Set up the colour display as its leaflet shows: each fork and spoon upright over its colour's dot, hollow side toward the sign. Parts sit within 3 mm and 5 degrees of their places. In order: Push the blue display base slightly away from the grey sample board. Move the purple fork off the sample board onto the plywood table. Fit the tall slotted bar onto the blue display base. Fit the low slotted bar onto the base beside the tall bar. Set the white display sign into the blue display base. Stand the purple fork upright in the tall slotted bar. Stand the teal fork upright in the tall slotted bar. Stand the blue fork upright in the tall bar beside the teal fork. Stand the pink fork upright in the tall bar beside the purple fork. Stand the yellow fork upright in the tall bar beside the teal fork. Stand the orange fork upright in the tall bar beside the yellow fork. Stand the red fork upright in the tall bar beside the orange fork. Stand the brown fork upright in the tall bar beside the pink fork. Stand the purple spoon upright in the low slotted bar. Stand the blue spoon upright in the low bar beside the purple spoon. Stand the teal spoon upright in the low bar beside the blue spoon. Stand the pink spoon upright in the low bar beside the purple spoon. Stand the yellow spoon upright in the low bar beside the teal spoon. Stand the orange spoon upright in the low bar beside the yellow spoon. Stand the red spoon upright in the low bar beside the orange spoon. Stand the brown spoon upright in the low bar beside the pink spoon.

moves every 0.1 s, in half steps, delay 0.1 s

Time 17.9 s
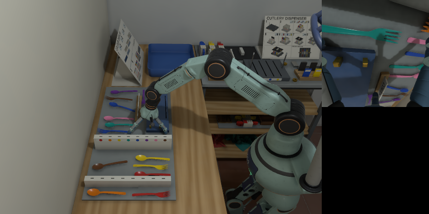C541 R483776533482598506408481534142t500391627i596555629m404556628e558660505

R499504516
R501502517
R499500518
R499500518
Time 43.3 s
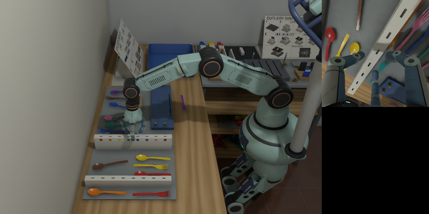C541 R470759502500599490499510599058t500463647i532518646m468518647e551666516

R500522500t500501500i499500500m501500500
R500512500t500505499i495497499m506497499
R500506500t500501500i499500500m501500500
Rt500505499i494497499m506496499
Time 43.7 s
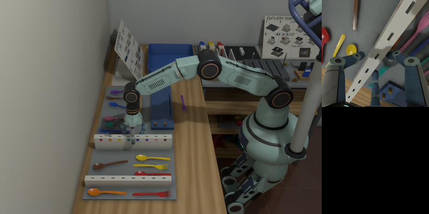C541 R470764502500599490499510599055t500464647i531518646m469518647e549668516

R500502500t500504500i497498500m503498500
Rt500512500i491494500m510494500
Rt500511501i491495501m509495501
Rt500502499i497498499m504498499
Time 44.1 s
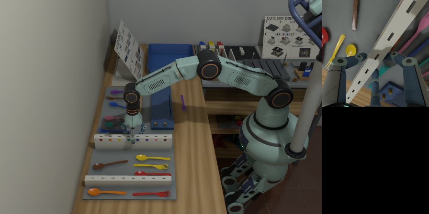C541 R470764502500599490499510599046t500469646i527515646m474515646e549668516

Rt500505497i493496496m507496496
Rt500511494i487492493m513491492
R500498500t500514494i487491493m513491492
R500492500t500516494i489491495m511491495
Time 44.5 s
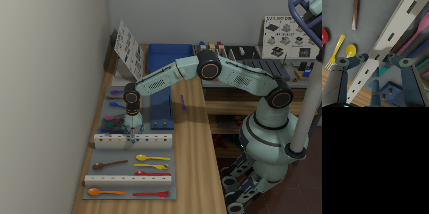C541 R470764502500599490499510599030t500473646i518512644m483511644e549668516

R500486500t500517493i494491496m507491496
R500478500t500518493i496490497m504490497
R500470500t500515494i491491495m509491495
R501458501
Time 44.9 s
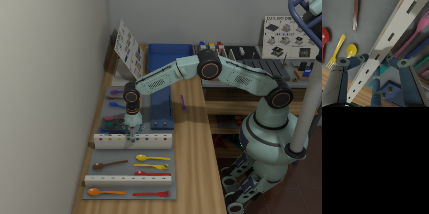C541 R470762502500599490499510599024t500474646i513511643m488511643e550667516

R500462500
hold
hold
hold
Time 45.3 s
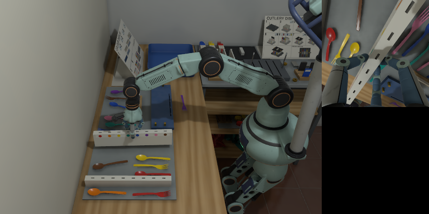C541 R470757502500599490499510599022t500474646i511511643m490511643e551665516

hold
R501480501
R503464506500498500500
R506460520500490500500
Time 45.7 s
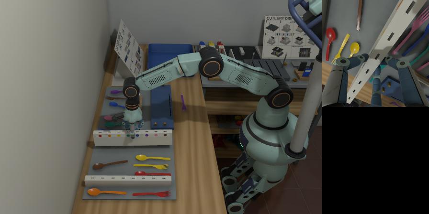C541 R470757502500599490499510599021t500474646i511511643m490511643e551664516

R510466536501480499500t500516493i495491495m505491495
R513476559503468500500t500516494i494492495m506491495
R517484576503456500500
R523488584503450497500
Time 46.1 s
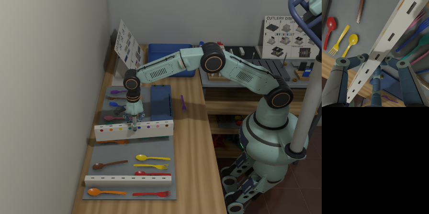C541 R471749510502600491484509598021t500474646i510511642m490511642e553660519

R524490588503446497500
R524490588501446499500
R524490591500444500500
R527490591499446499500
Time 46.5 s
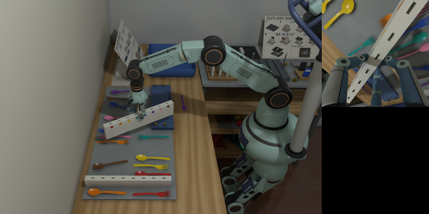C541 R476748529505600494448508585021t500474647i510511642m490511642e555657527

R529490595499446499500
R530492594499446499500
R531492592499444499500
R531492592499444501500
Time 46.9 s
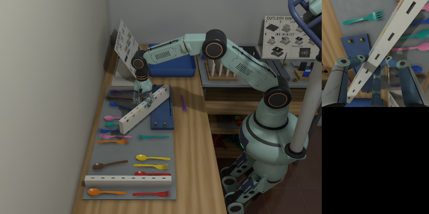C541 R482747546507600495421509561021t500474647i510511642m490511642e558655536

R531492592499446501500
R530494591499450501500
R527498583500454503500
R522506564500464503500
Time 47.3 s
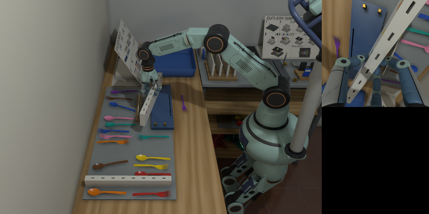C541 R489746566508600496403509524021t500474647i510511642m491511642e561653544

R516514542501476501500
R509520522501486499500
R503522508
R500514500
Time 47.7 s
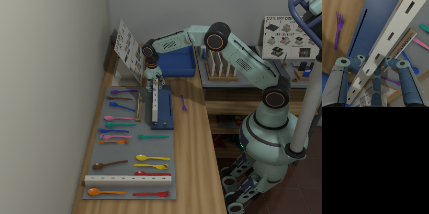C541 R493749579507600498400507500021t500474647i510511642m491511642e563653549

hold
hold
hold
hold
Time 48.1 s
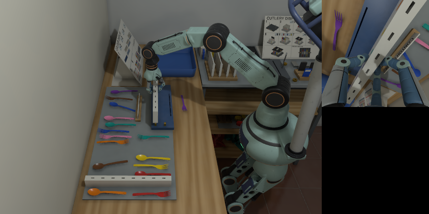C541 R493752579507600498400507500021t500474647i510511642m491511642e562654549

R500498500
R501502499500498500500
R500506497499498499500
R500506497499498499500
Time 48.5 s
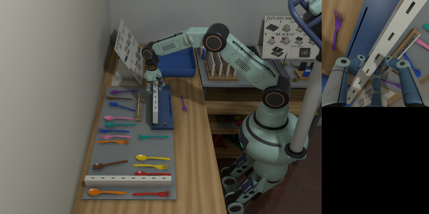C541 R493752579507600498400507499021t500474647i510511642m491511642e562654549

R499506499
R500504500
R500504500
R500506500
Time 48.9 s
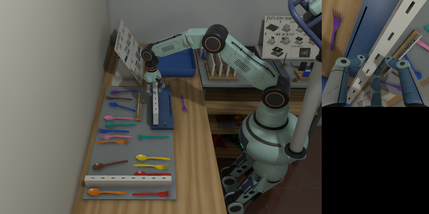C541 R493755579508600498400508498021t500474647i510511642m491511642e561656550

R500506500
R501506499
R501506499
R501506499
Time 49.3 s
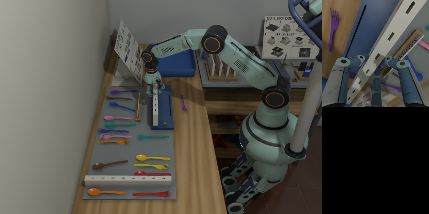C541 R493757579508600498400508498021t500474647i510511642m491511642e560657550

R500506500
R500506500
R500504500
R501502499
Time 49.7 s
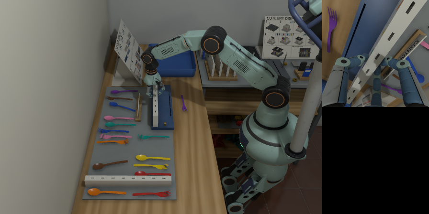C541 R493759579508600498400508498021t500474647i509511642m491511642e560658550

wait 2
R500502500t500509497i497495498m503495498
Rt500501500i500499500m500499500
Rt500498500i502501500m498501500
Rt500496499i504502500m496502500
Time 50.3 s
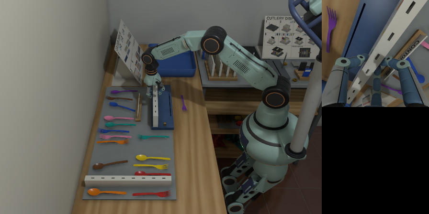C541 R493759579508600498400508498022t500473647i510511642m490511643e560658550

Rt500491500i512505502m488505502
Rt500490499i518506503m481507503
Rt500495500i516505504m484505503
Rt500499500i510502503m490502502
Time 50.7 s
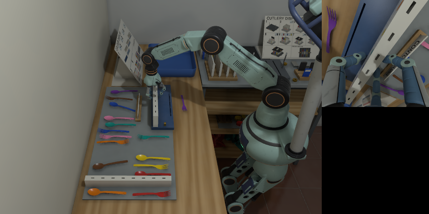C541 R493760579508600498400508498040t500465647i519515643m481515644e560658550

Rt500502500
R500498500i502500501
Rm499500501
hold
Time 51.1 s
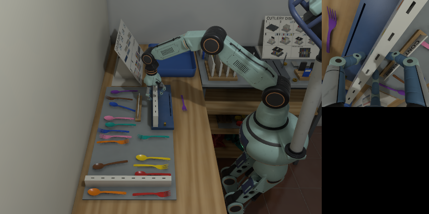C541 R493760579508600498400508498053t500465646i529517647m471517646e560658550

hold
R499482499
R497466494500498500500
R497454480499492499500
R496454463496486496500
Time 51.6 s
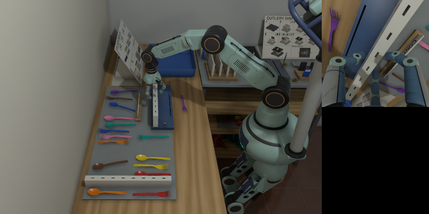C541 R493757579508600498400508498053t500465646i529517647m470518647e560656550

R492448438496476493500
R490444411493468490500
R486450389491460489500
R482462376488454489500t500498500i503501500m498501500
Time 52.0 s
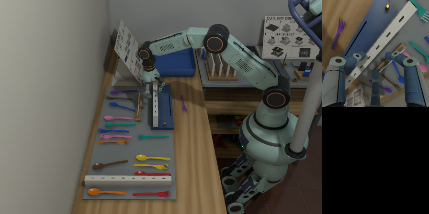C541 R491745565513599496403512481053t500465646i529517647m470518647e561653543

R477486372486454492500
R472504369484454496500i502501500
R469514372484456499500
R469520372483458501500
